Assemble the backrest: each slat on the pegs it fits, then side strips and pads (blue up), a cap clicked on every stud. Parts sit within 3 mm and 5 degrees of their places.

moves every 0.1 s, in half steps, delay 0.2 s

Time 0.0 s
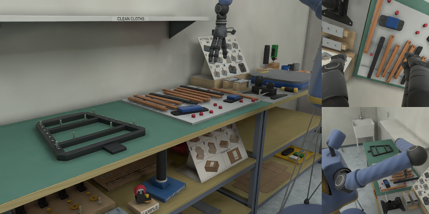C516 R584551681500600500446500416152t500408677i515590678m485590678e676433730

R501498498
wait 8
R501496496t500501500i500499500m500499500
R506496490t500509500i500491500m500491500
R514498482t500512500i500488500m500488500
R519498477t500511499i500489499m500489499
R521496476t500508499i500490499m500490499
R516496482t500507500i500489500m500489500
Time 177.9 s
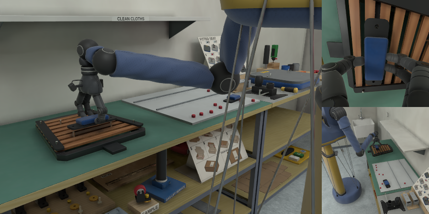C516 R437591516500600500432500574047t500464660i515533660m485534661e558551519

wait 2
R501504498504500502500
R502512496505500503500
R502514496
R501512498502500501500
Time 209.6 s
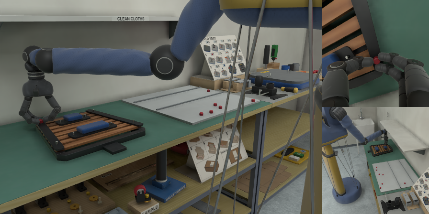C516 R382598532500600500403500476006t500484658i515515660m485510660e507534502

Rt500501500i500498499
Rt500501500i500499500m500499500
Rt500498500i500502500m500502500
Rt500497500i500503500m500503500
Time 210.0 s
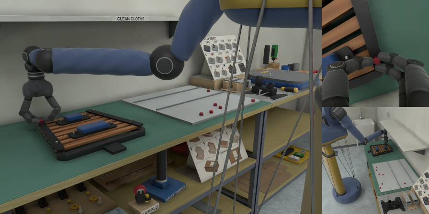C516 R382598532500600500403500476006t500484658i515515660m485510660e507534502

Rt500497500i500504500m500504500
hold
Ri500500499m500505500
Ri500499500
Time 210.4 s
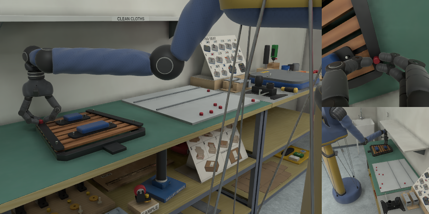C516 R382598532500600500403500476012t500481659i515518660m485513661e507534502

R501490498
R501478498
R497472497
R488472492
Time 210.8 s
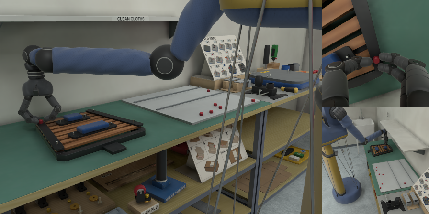C516 R382597532500600500403500476014t500481659i515518660m485518661e507534502

R483484490
R484502492
R492516494
R497518497
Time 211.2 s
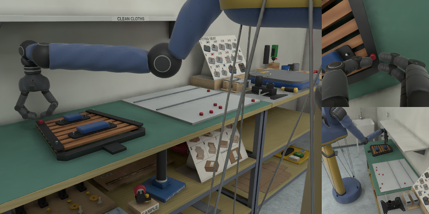C516 R379593531500600500403500476015t500481659i515518660m485518661e505532503

R501520498
R503526499e486494487
R503532499t500497504
R503536497t500496507
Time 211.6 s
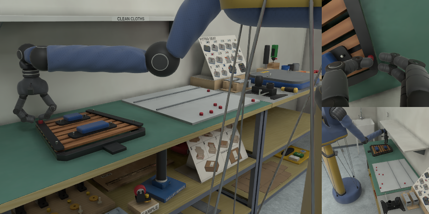C516 R378596531500600500403500476011t500484654i515518660m485518661e503531501

R503536497t500494509
Rt500493511
Rt500492513
Rt500491514
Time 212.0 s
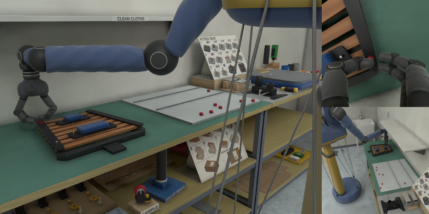C516 R378597531501600501403501476010t500485651i515518660m485518661e501530501

hold
Rt500490515
Rt500489515
Rt500488516
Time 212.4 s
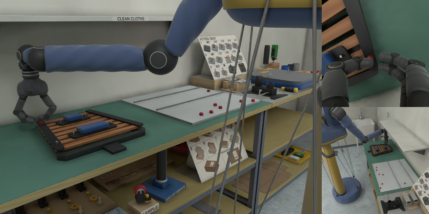C516 R378597531501600501403501476011t500484653i515518660m485518661e500529501

hold
R505534498t500487515
R505524498t500486515
R507508499
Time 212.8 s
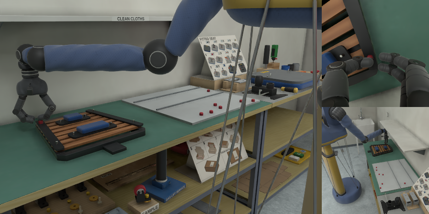C516 R377596531501600501403501476011t500484656i515518660m485518661e500529501

R510492498t500485513
R518486499t500485510
R533490504t500487507
R535504505t500491503
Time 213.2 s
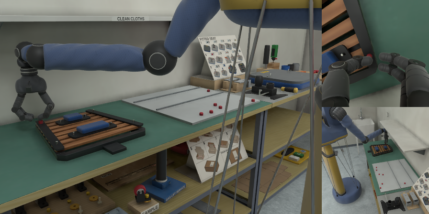C516 R377594531501600501403501476016t500480665i515518660m485518661e501530502

R520516500t500504494
R506520496t500510490
R499518497t500510491
R501512498
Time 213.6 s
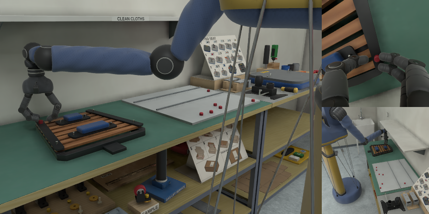C516 R382596532500600500403500476020t500475664i515518660m485518661e506534502

R501504498t500503498
Rt500501499
hold
hold
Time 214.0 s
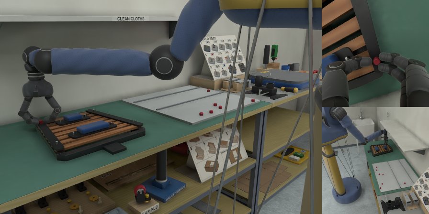C516 R382599532500600500403500476015t500481659i515518660m485518661e506534502

Rt500505500i500495500m500494500
hold
Ri500495500
Rt500499499i500499499m500499499
Rt500501498i500498498m500498498
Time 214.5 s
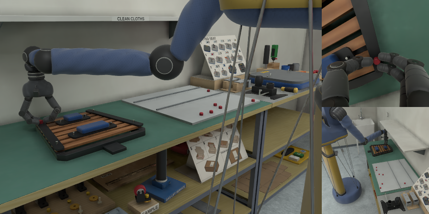C516 R382599532500600500403500476008t500484659i515515661m485514661e506534502

Rt500504497i500497498m500496498
Rt500506497i500495498m500495497
Ri500496498
Rm500495498
Ri500496498
hold
Rt500505497
R501494498
hold
R501492498
hold
R501492498
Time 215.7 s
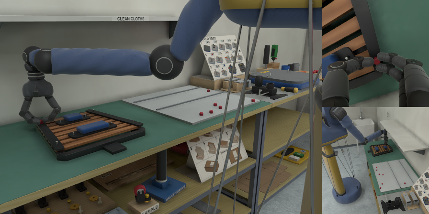C516 R382599532500600500403500476005t500485658i515513660m485512660e506534502

hold
hold
hold
Rt500504499
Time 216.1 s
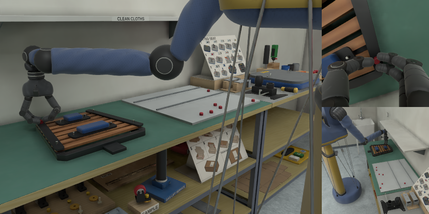C516 R382598532500600500403500476004t500486658i515512659m485511660e506534502

R501496498t500502500i500498500m500498499
R501496498
R501496498
Ri500498500
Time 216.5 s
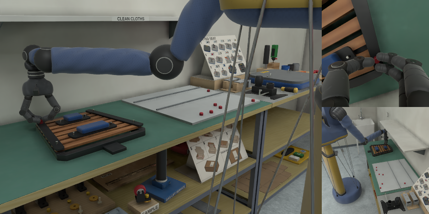C516 R382597532500600500403500476002t500486658i515511659m485510659e506533502

hold
Rt500503499m500499500
hold
Rt500502499i500499499
Rt500498500i500503500m500504501
Rt500494500i500507500m500509501
Rt500492501i500508501m500510501
Ri500508501
Rt500497500i500504500
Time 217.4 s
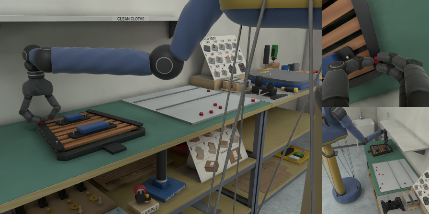C516 R382597532500600500403500476009t500483658i515515660m485514660e506533502

Ri500501500
hold
R503488497
R503474497
R518464504
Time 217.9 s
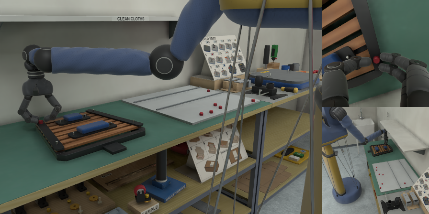C516 R382597532500600500403500476018t500479658i515520660m485519660e506533502

R543462511
R571472517
R588484523498502499500
R598494525498504499500
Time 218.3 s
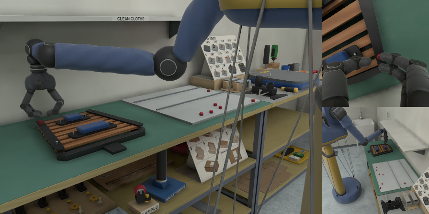C516 R386591533500600501403500476018t500479658i515520660m485519660e511536506

R602500527
R602500527501502498500
R602500527501502498500e583522530
R602500527499502497500
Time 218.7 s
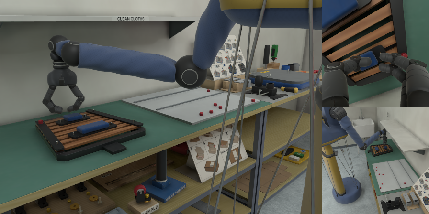C516 R407589539499600500403499478018t500479658i515520660m485519660e530544511

R602500527499504497500
R603500525
R602498527501502498500
R602498527
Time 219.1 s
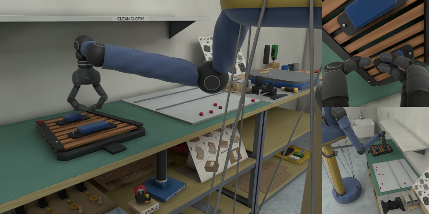C516 R429589545499600500402499480018t500479658i515519660m485519660e550549516

R602498527501502498500e582508509
R601500525e581506506
R600500526499504497500e581504500
R600498526e579504495
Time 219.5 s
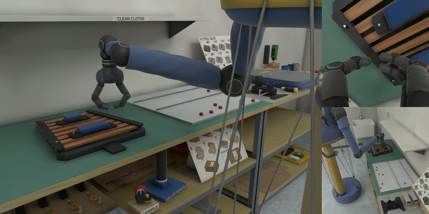C516 R451589552499600500402499481018t500479658i515519660m485519660e570553518

R600498526501502498500e578502492
R600498526501502498500e580498488
R600498526e576496484
R600498526501502498500e574496479
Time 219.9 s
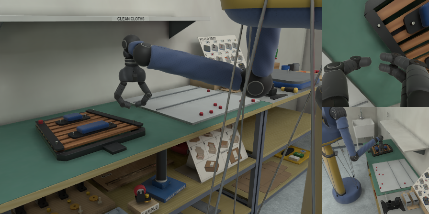C516 R473589558499600500401499483018t500479658i515519660m485519660e589553516

R600500526501504498500e573494476
R600498526e567494474
R601498525501502498500e564492470
R601498525
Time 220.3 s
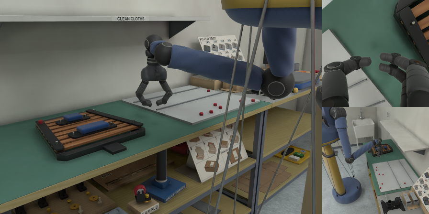C516 R496589564499600500401499485018t500479658i515519660m485519660e606553510

R600498526501502498500
R600500526501502498500
R600500526501504498500
R595500524e539492467
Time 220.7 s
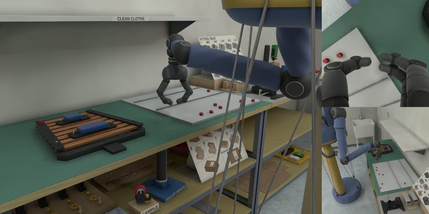C516 R518589571499600499401499486018t500479658i515519660m485519660e619551501

R588502523e533492471
R575510519502502496500e520496467
R556520513e504500467
R535524510e496502474
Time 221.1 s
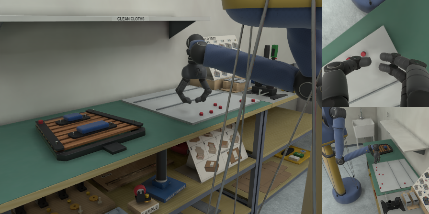C516 R539590576499600499401499488018t500479658i515519660m485519660e627550491

R516524503e490502482
R504516500e493502492
Re496502498
hold
